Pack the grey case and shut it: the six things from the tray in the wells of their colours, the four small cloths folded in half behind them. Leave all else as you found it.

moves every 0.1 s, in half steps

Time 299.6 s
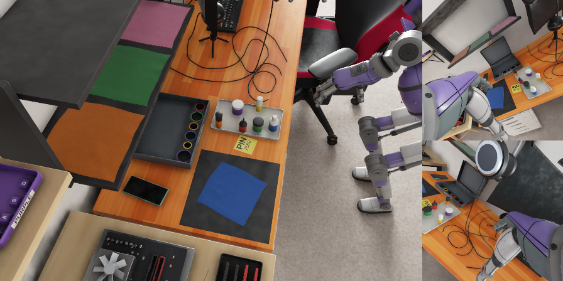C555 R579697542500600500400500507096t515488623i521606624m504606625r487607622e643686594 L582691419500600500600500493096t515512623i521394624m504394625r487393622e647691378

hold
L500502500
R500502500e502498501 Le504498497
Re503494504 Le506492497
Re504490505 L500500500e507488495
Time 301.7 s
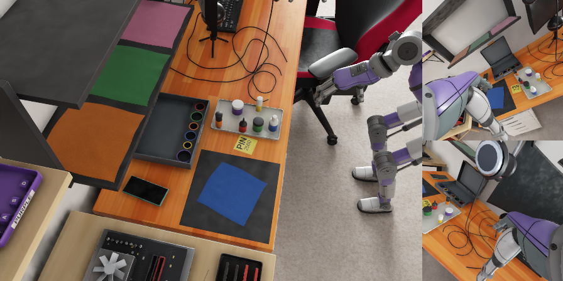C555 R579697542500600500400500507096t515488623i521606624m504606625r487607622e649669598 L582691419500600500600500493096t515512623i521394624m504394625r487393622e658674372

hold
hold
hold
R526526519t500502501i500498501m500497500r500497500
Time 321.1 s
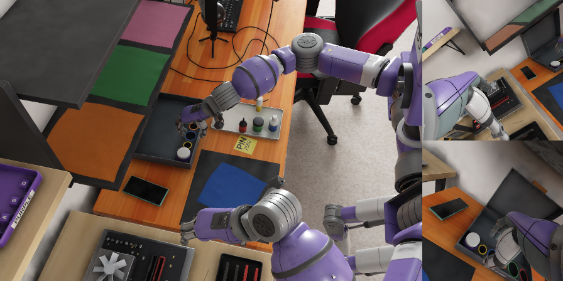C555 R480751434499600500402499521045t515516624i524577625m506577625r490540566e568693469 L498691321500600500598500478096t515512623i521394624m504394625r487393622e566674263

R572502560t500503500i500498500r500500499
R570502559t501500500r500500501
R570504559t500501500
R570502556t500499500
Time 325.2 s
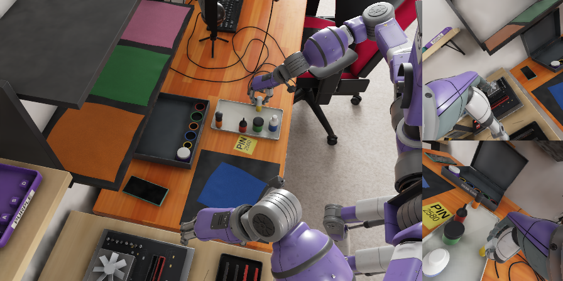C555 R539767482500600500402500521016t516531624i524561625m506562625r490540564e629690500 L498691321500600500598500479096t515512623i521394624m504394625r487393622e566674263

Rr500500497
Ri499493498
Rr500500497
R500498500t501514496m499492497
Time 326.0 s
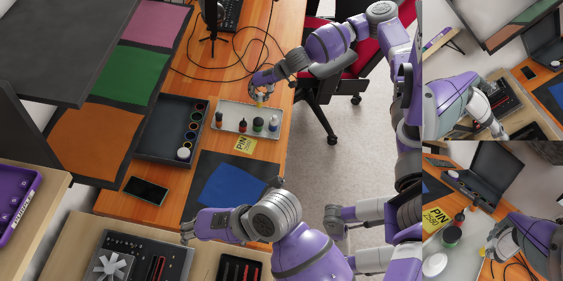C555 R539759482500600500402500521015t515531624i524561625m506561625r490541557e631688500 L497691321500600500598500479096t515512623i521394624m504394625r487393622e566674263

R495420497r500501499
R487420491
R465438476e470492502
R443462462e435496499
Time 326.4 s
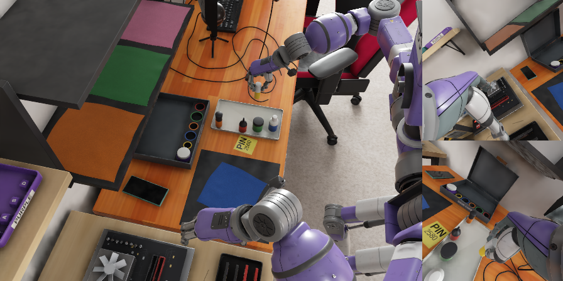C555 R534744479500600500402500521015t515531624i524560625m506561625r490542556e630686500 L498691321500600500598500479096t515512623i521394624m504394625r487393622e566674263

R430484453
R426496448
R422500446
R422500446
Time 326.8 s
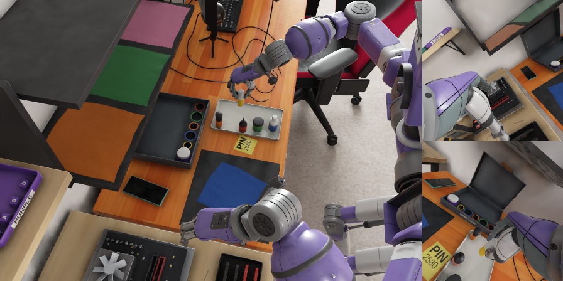C555 R520743469500600500402500521015t515531624i524560625m506561625r490542556e611687498 L498691321500600500598500479096t515512623i521394624m504394625r487393622e566674263

R426500448
R424500447
R424500447
R424500447
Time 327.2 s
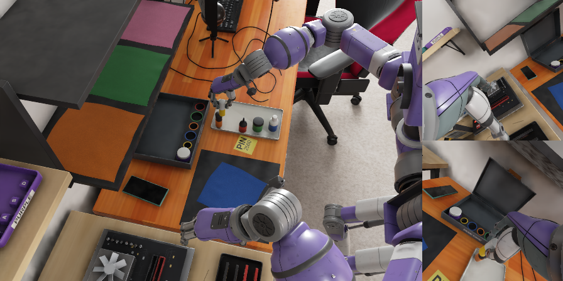C555 R503743458501600500402501521015t515531624i524560625m506561625r490542556e592689490 L498691321500600500598500479096t515512623i521394624m504394625r487393622e566674263

R422498446
R424498447
R426500448
R424502447
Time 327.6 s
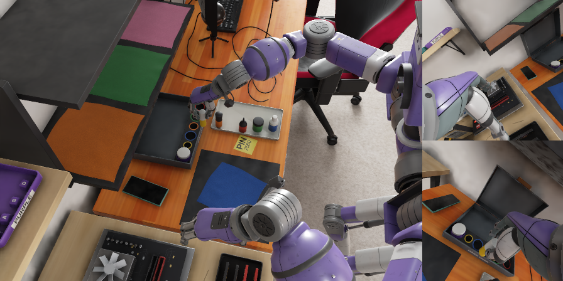C555 R484743445501600500402501521015t515531624i524560625m506561625r490542556e576690478 L498691321500600500598500479096t515512623i521394624m504394625r487393622e566674263

R428514452
R437528457
R460542473
R483548489
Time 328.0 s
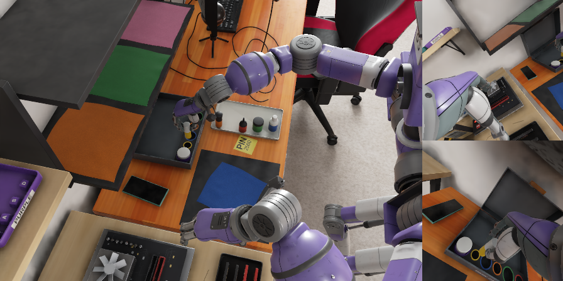C555 R473748437501600500402501521015t515531624i524560625m506561625r490542556e565693464 L497691321500600500598500479096t515512623i521394624m504394625r487393622e566674263

R495548497
R496544498
R498530499
hold
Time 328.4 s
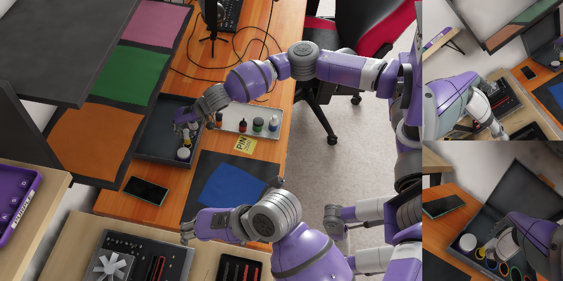C555 R472757437500600500402500521015t515531624i524560625m506561625r490542556e564697462 L497691321500600500598500479096t515512623i521394624m504394625r487393622e566674263

hold
hold
R500502500
R500506500
R500508500
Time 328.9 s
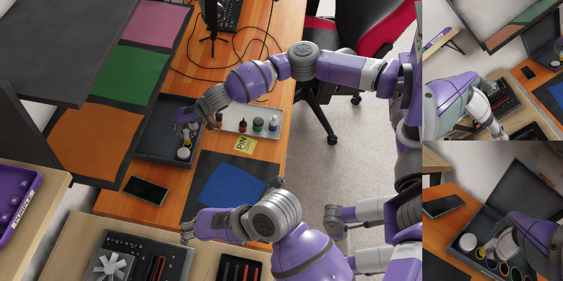C555 R472758437500600500402500521015t515531624i524560625m506561625r490542556e565697462 L498691321500600500598500479096t515512623i521394624m504394625r487393622e566674263

R500508500
R501510498
R501514498
R500514500i498492497r500501499
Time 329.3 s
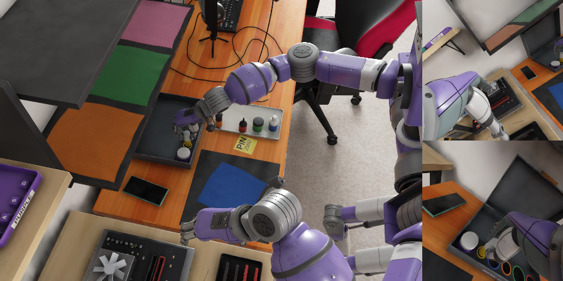C555 R472760436500600500402500521015t515531624i524560625m506561625r490542556e564698462 L498691321500600500598500479096t515512623i521394624m504394625r487393622e566674263

R500514500
R500514500
R500514500
R500514500
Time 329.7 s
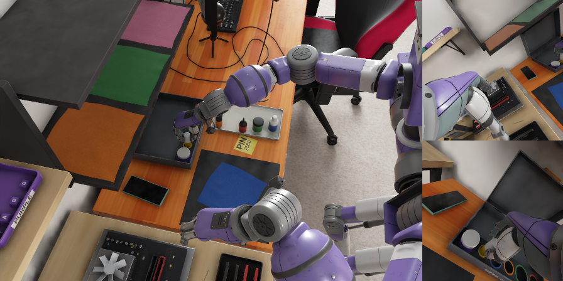C555 R472763437500600500402500521015t515531624i523560625m505561625r490543555e564700461 L498691321500600500598500479096t515512623i521394624m504394625r487393622e566674263

R500512500
R500512500
R500512500
R500508500
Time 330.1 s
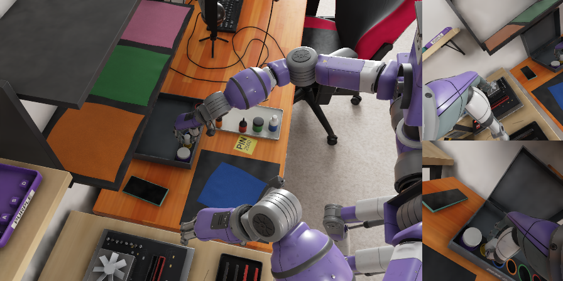C555 R472766437500600500402500521015t515531624i523560625m505561625r490543555e564701460 L498691321500600500598500479096t515512623i521394624m504394625r487393622e566674263

hold
hold
hold
Rt501507498i499496499m500496499
Rt501500500i500499500m500499500
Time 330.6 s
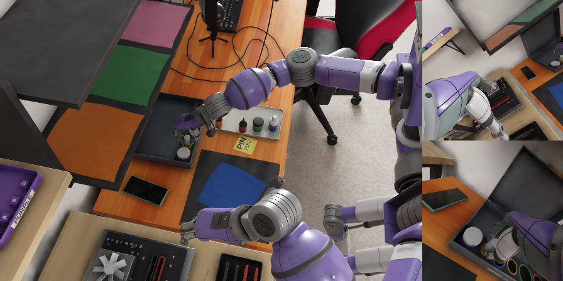C555 R472766437500600500402500521016t516530624i523560625m505561625r490543555e564701460 L498691321500600500598500479096t515512623i521394624m504394625r487393622e566674263

Rt500499500i500501500m500501500
Rt500499500i500502500m500502500
Rt500499500i500502500m500503500
Rt500498500i500503500m500503500
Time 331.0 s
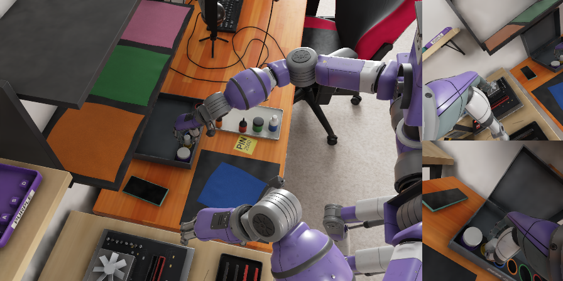C555 R472766437500600500402500521020t516528624i523563625m505564625r490543555e564701460 L498691321500600500598500479096t515512623i521394624m504394625r487393622e566674263

Rt499493500i500508500m500508500r500498504
Rt499494500r500497506
Ri500506500m501505500r500497507
Rt500499500r500499506
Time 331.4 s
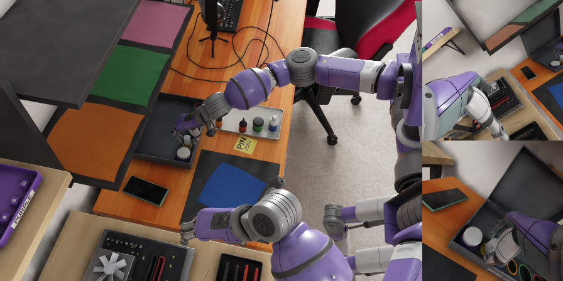C555 R472766437500600500402500521033t515522624i523570625m506571625r490540561e564701460 L498691321500600500598500479096t515512623i521394624m504394625r487393622e566674263

Rr500500505
hold
hold
hold
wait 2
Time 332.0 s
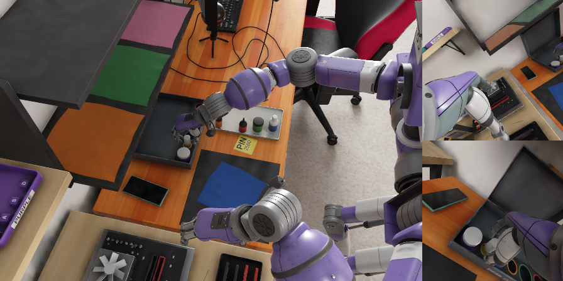C555 R472766437500600500402500521034t515522624i524571625m506571625r490540566e564701460 L498691321500600500598500479096t515512623i521394624m504394625r487393622e566674263

R500480500
R500460500
R500448500
R503444499t500499500i500501500m500501500
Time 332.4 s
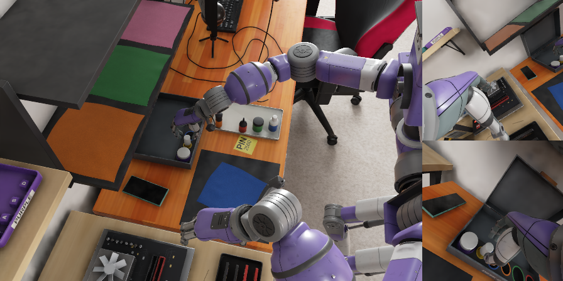C555 R472758436500600500402500521034t515522624i524571625m506571625r490540566e565698462 L498691321500600500598500479096t515512623i521394624m504394625r487393622e566674263

R518450505
R539460512e524472543
R564478521
R583494527
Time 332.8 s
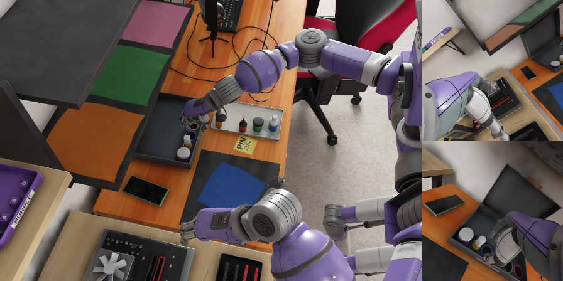C555 R483751440500600500402499522036t515522624i524572625m506572625r490540566e570693471 L498691321500600500598500478096t515512623i521394624m504394625r487393622e566673263

R592502528
R592502528
R592504528
R594504529
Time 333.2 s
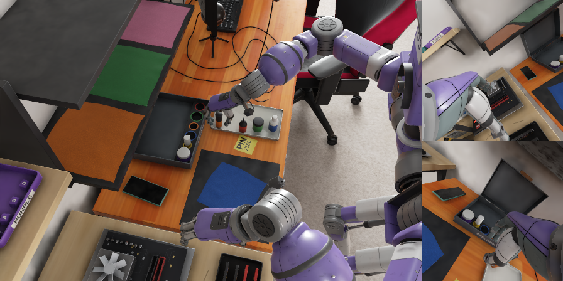C555 R503751446499600500402499521036t515521624i524572625m506572625r490540566e585692485 L498691321500600500598500478096t515512623i521394624m504394625r487393622e566673263

R594502529
R591502529
R591502529
R592502528
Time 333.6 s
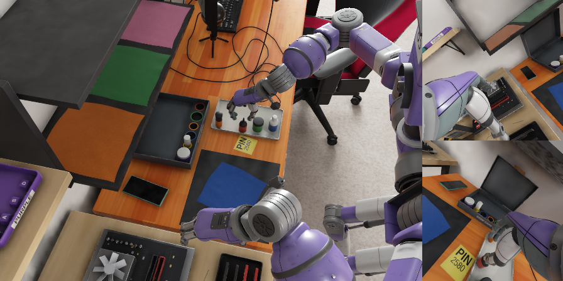C555 R523751452499600500402499521036t515521624i524572625m506572625r490540566e602691494 L498691321500600500598500478096t515512623i521394624m504394625r487393622e566673263

R592502528
R591502529
R591502529
R588504527
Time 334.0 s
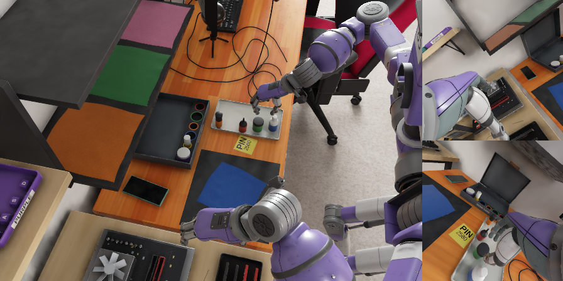C555 R543751458499600500402499521036t515521624i524572625m506572625r490540566e623689500 L498691321500600500598500478096t515512623i521394624m504394625r487393622e566673263

R565522519
R542538511
R518542505
R505540503
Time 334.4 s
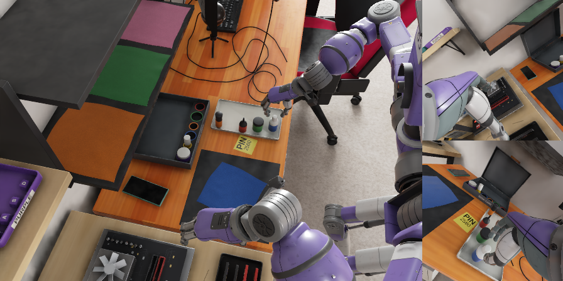C555 R551759460500600500402500521036t515521624i524572625m506572625r490540566e633688500 L498691321500600500598500479096t515512623i521394624m504394625r487393622e566673263

R500536500
R500526500
R500514500
hold
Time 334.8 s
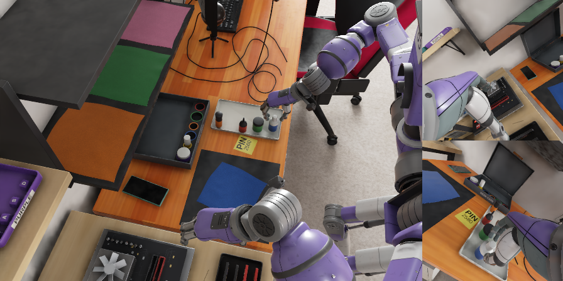C555 R551764460500600500402500521036t515521624i524572625m506572625r490540566e631690500 L498691321500600500598500479096t515512623i521394624m504394625r487393622e566673263

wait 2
Rt500505500i500495500m500495500
hold
Rt500505500m500495500
Rt500505500i500495500m500495500
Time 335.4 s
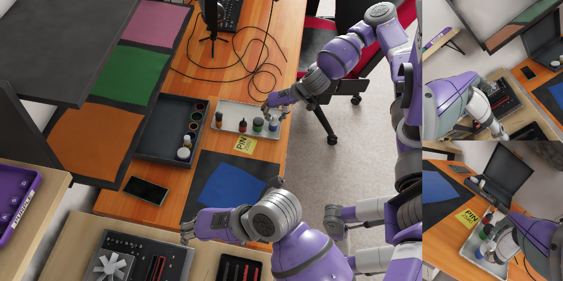C555 R551764460500600500402500521026t515526624i524567625m506567625r490540566e631690500 L498691321500600500598500478096t515512623i521394624m504394625r487393622e566673263

Rt500504500m500495500
Rt500504500i500495500m500495500
Rt500504500i500495500m500494500
Rt500504500i500495500m500495500
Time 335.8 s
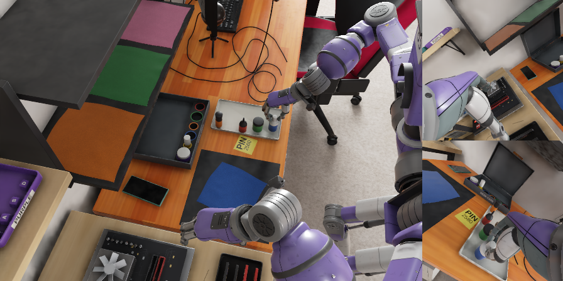C555 R551764460500600500402500521016t515531624i524562625m506561626r490540566e631690500 L498691321500600500598500479096t515512623i521394624m504394625r487393622e566673263

Rt500505500i500495500m500494500
Rt500500499i500495500m500499500
Rt500504498i500498499m500498498
Rt501511497i499497498m499496497r500500498
